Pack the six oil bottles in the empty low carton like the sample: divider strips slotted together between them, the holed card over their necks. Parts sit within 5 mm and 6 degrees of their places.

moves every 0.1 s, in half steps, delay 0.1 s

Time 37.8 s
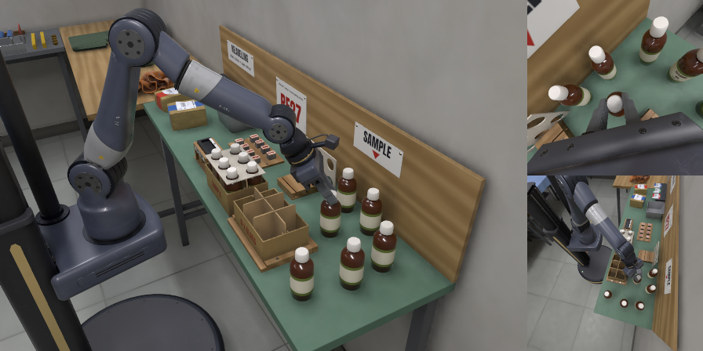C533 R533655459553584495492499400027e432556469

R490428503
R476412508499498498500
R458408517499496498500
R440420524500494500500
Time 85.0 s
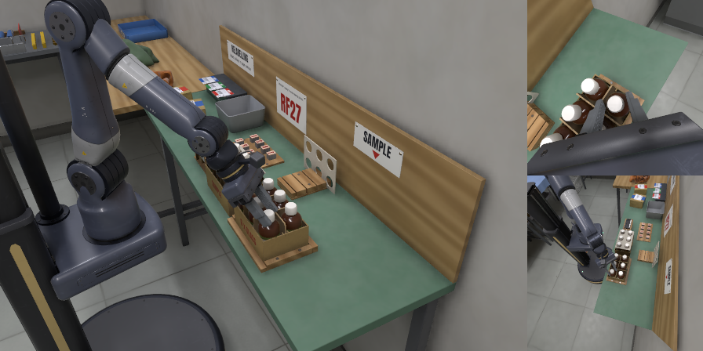C533 R495653441553583484472499404042e404547469

hold
hold
R500480500
R502460503503502500500
R517448522511508507500
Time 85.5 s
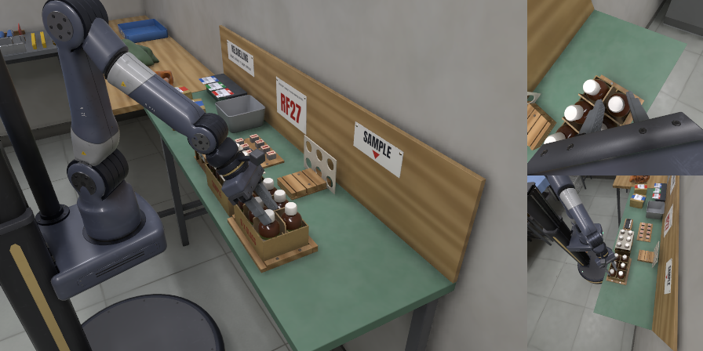C533 R495650441553583484472500404042e403547469

R534448544518516514500
R550462565526526520500
R560480578534532524478
R566492585538532526500
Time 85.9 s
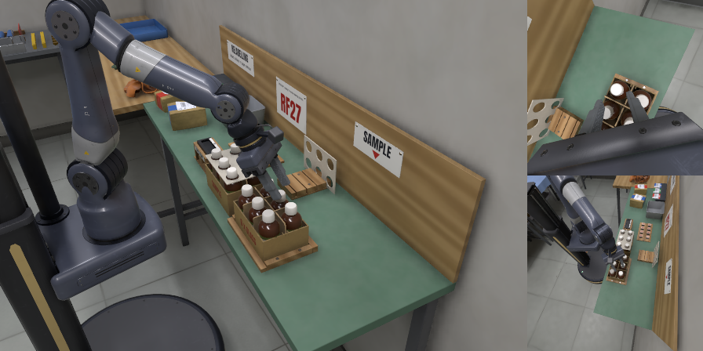C533 R504641452541591490456510411042e404547470

R565498587538532526500
R565502587537532525500
R566504588538532526500
R567504587538532526500
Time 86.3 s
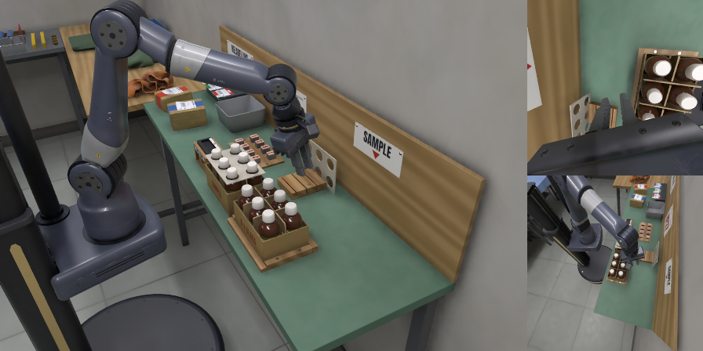C533 R516641468524597506435521427020e423552471

R567506587537534525500
R565506584534532524500
R559508576532528521500
R543512555524520514500
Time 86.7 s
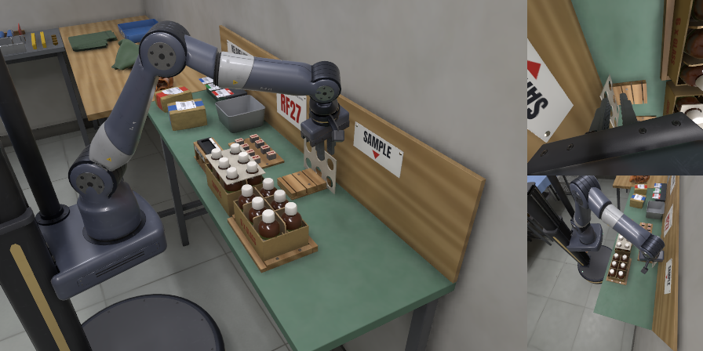C533 R533643490507595531413521455020e444564472

R525514536513512507500
R511508517507504502500
hold
hold
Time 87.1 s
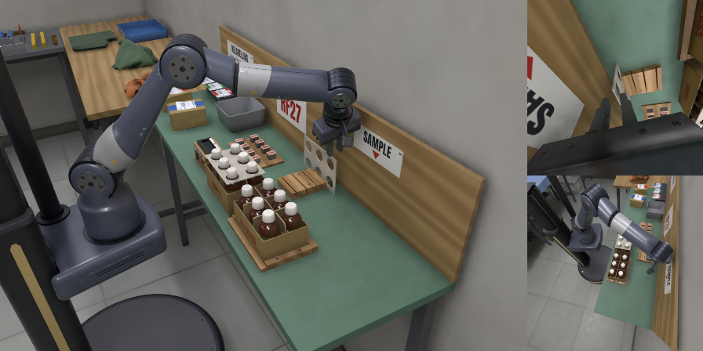C533 R538645497504592539409520463020e452571473

hold
hold
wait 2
R496496498
hold
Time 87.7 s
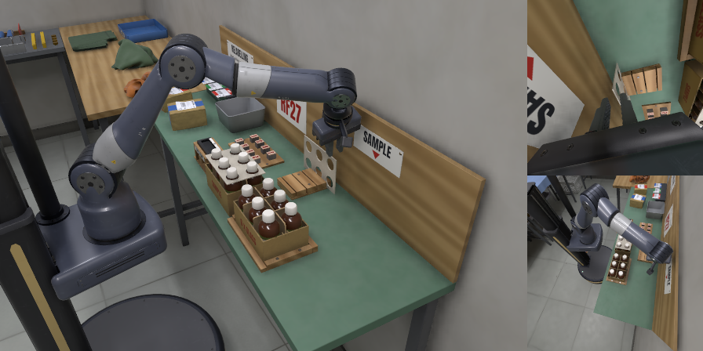C533 R538645497505592539409520463020e452571473

R499498498
hold
hold
R500510503500502500500
R501524507
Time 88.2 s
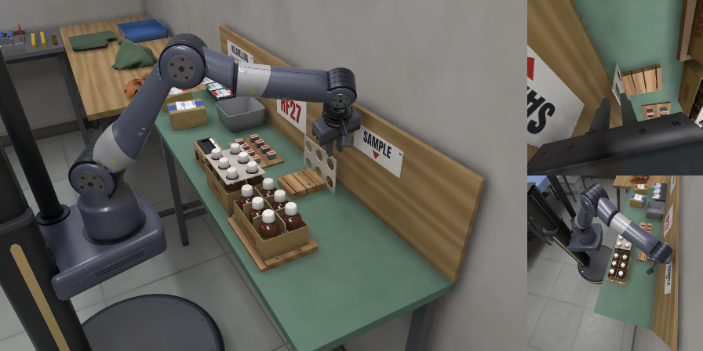C533 R538645497505592539409520464020e452571473

R503532510
R503532510
R503528510
R503520510
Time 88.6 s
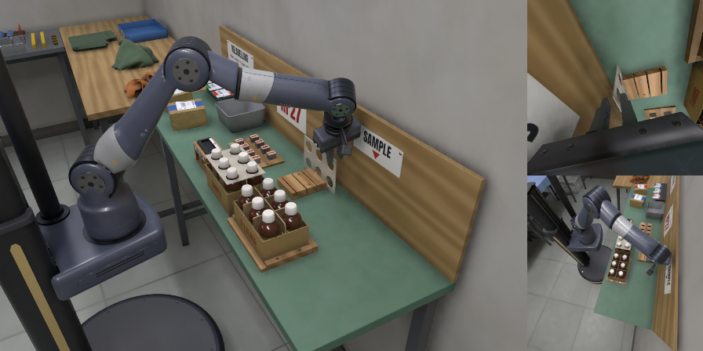C533 R539652499505592539409520464020e454573474

R502510506
R498502501
hold
R497498500500500497480
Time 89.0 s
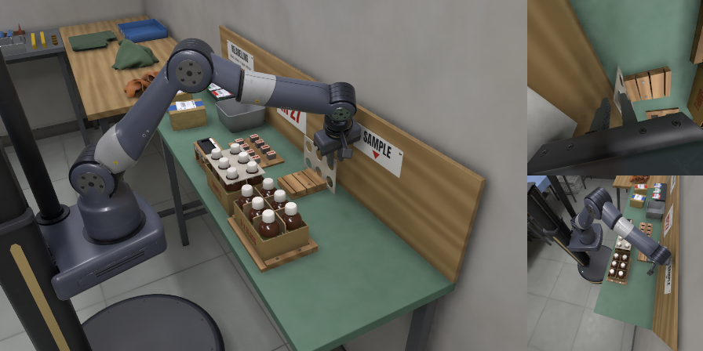C533 R539654500505592539409520464020e455574475

hold
R499498498500500500500
hold
R500500500
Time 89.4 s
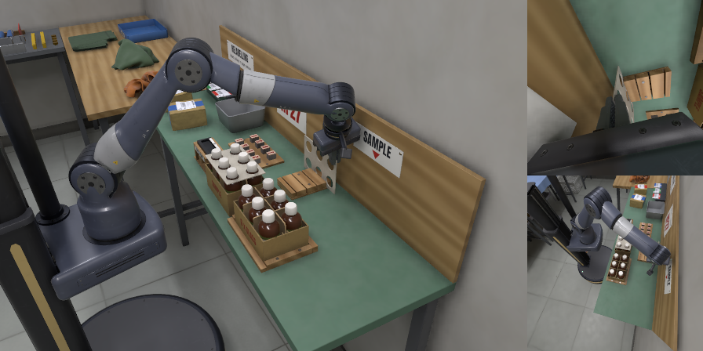C533 R539654500505592539409520464004e455574475

hold
hold
hold
R498480501
R497462500
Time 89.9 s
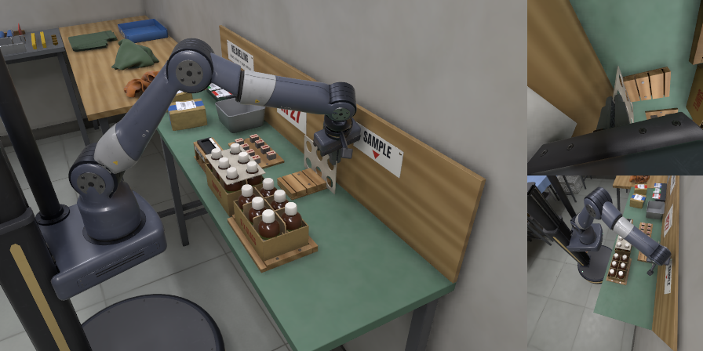C533 R539654500505592539409520463004e455574475

R493456491502502493500
R486460478507502487500
R469468456513500475500
R453478436516498465500
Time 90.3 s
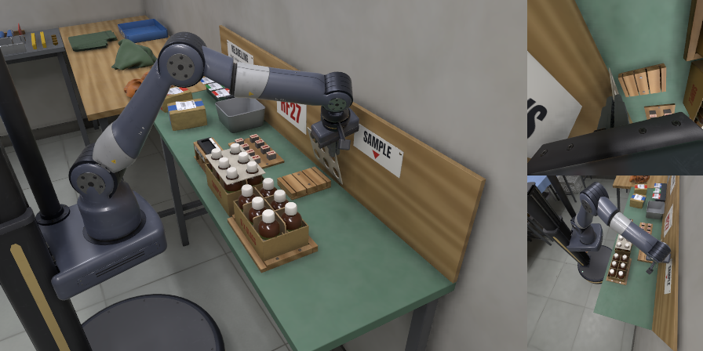C533 R538647499508591540410523464003e450569473

R447482428517498459500
R448486429517498459500
R449490431516498462500
R453492436515498463500
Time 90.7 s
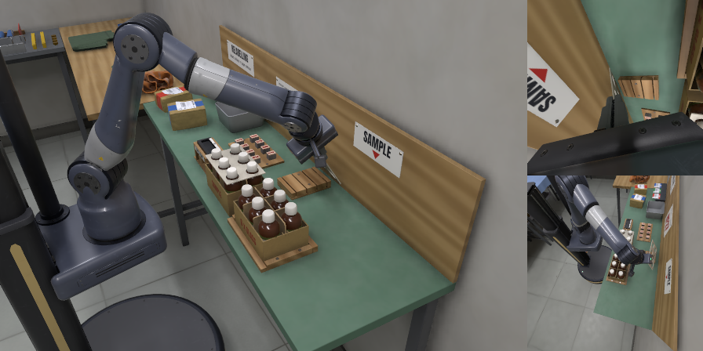C533 R527642483533579552422554468002e433557465

R453492436515498463500
R451492434515498463500
R450494432515498463500
R449492431515496461500
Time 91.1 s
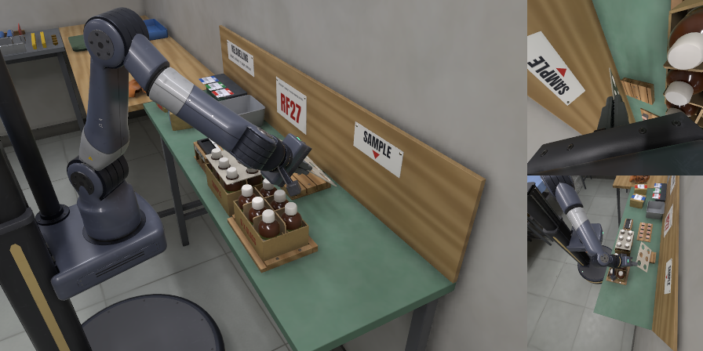C533 R516641468552560561440576475002e423554459

R444492424517496457500
R442494421517496457500
R439498418517498457500
R439502421517498457500
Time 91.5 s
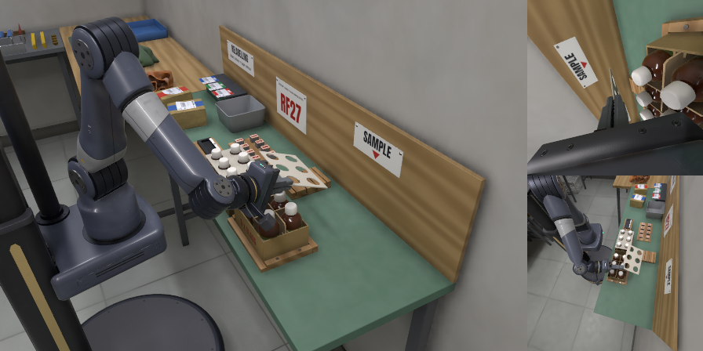C533 R504639451565533568468594486002e422556447

R445510429518496461500
R455518441514496469500
R471526466508498481500
R490530490
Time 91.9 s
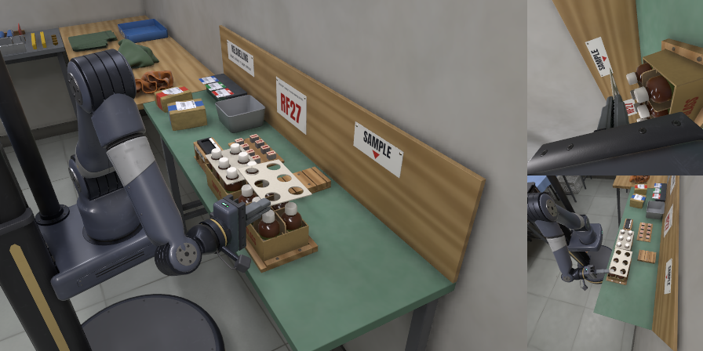C533 R492641435570504572496600498002e424566428

R500520500499498498500
hold
hold
hold
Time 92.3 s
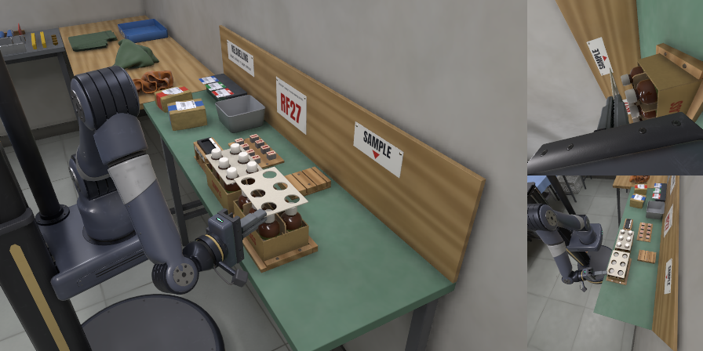C533 R491645434569501572500600499002e426570424

hold
hold
R501500504
hold
R500500503
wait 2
R498512504
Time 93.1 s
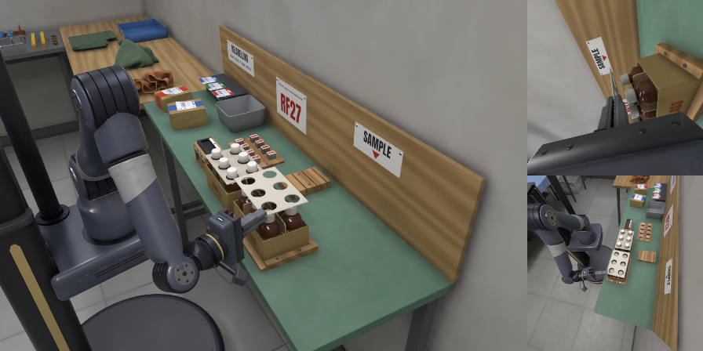C533 R491645434569501572499600499002e426569424

R496524505501500502500
R495528504
R497526502
R498526501
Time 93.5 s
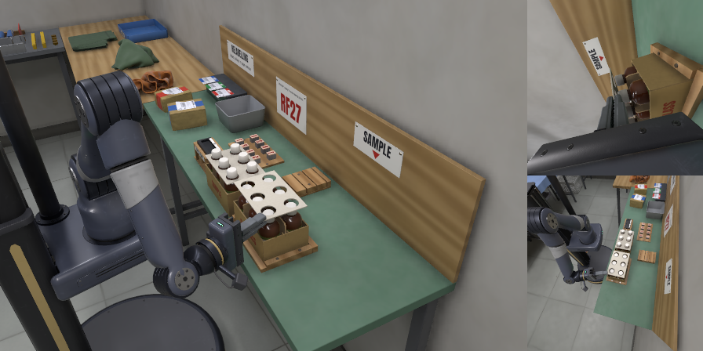C533 R490650435569501572499600499002e427572422

R501526502
R501520502
R500514500
R498508501
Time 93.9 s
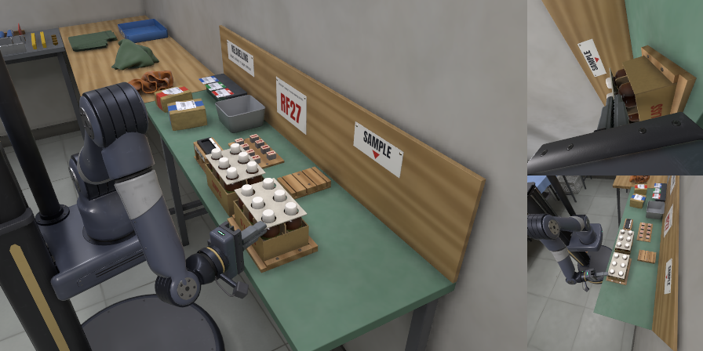C533 R490655435569501572499600499002e430576419

hold
hold
hold
R500498500500500500510
hold
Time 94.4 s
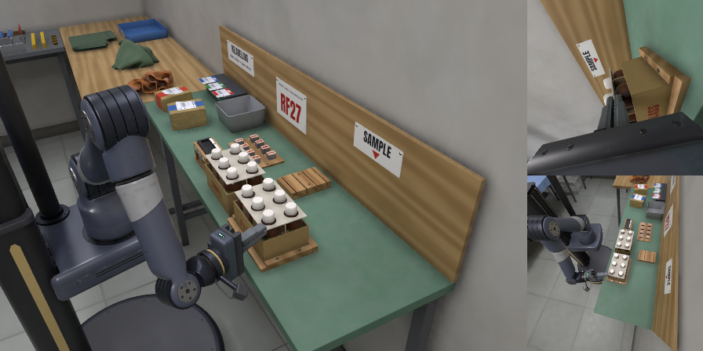C533 R490656435569501572499600499002e430577418

hold
R500500503
R495500496
R483500485
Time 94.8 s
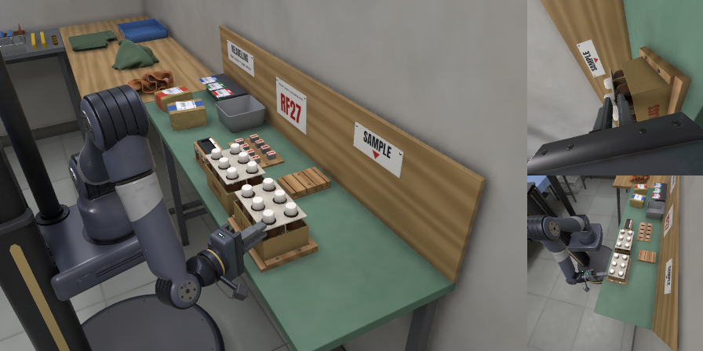C533 R490656435569501572499600499012e430576418

R478490474
R478476469
R484460469500498500538
R492442471
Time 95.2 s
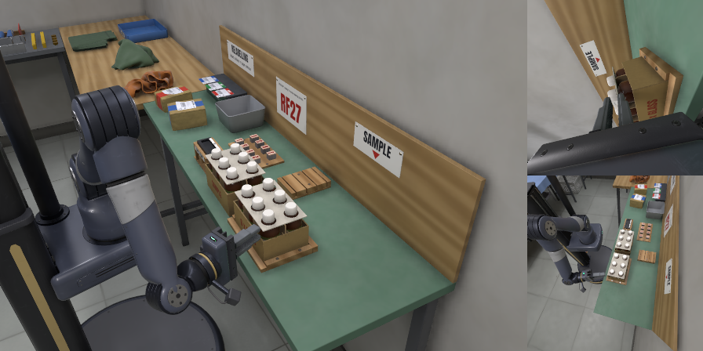C533 R486654430569501572499600499012e426575417

R498440474
R501456482
R500474490
hold
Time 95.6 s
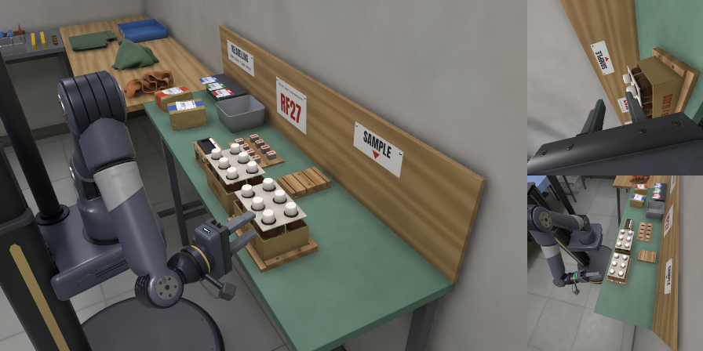C533 R485644424569502573498600499039e421570420

hold
hold
hold
hold
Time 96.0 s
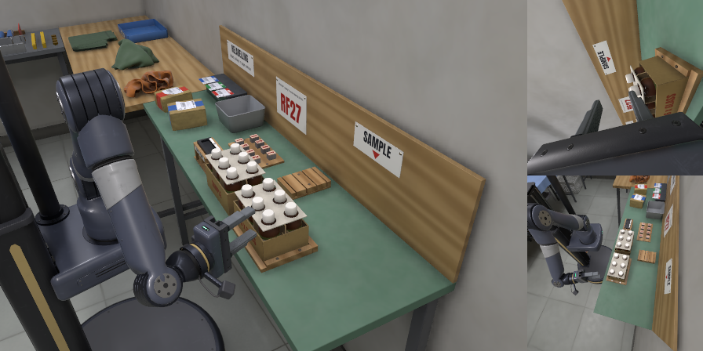C533 R485641423569501573499600499050e421569421

hold
hold
hold
hold
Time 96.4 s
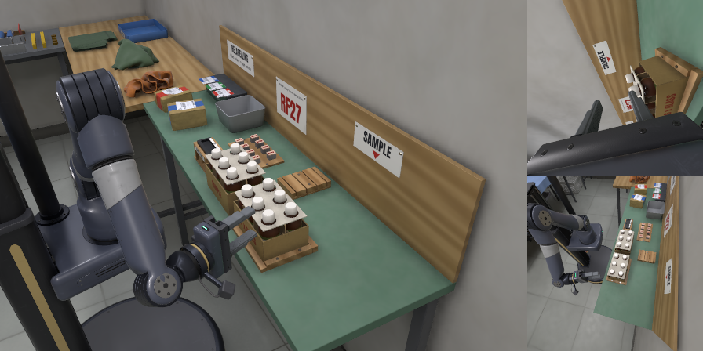C533 R485641423569501573499600499050e421569421

hold
hold
hold
hold
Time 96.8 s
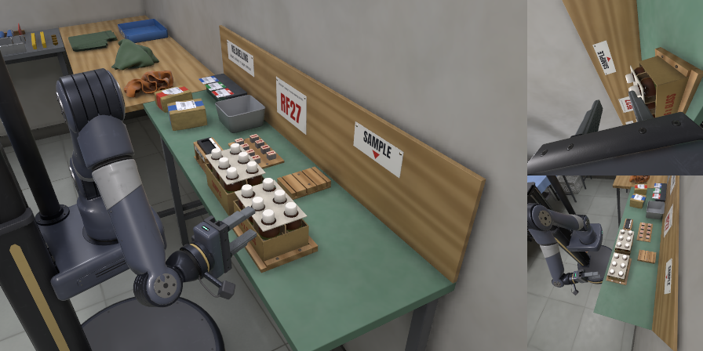C533 R485641423569501573499600499050e421569421

done
